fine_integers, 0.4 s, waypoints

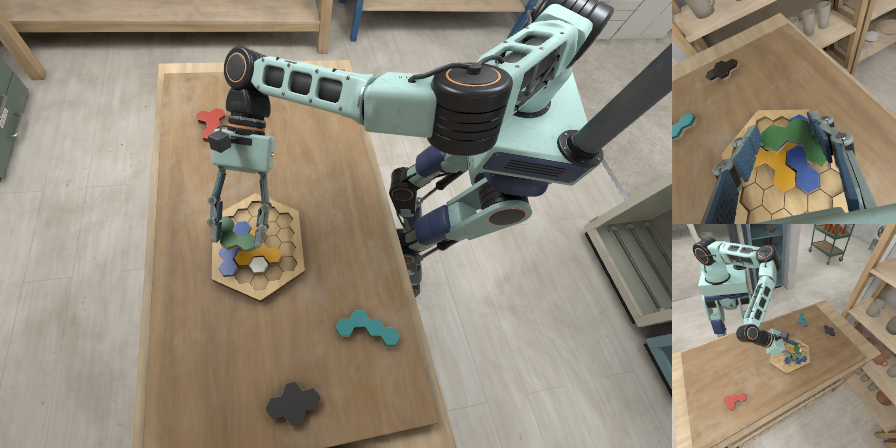R 551 372 115, -1 75 -67, 100 0 -1, 65. Base. Camera 409 640 719, -5 -47 -88, -99 -11 12
55138,37161,11511,-17199,-17186,-7585,6489,0,0,0

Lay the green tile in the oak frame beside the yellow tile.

52100,39784,10679,-12453,-20035,-5512,5519,-11,17,1
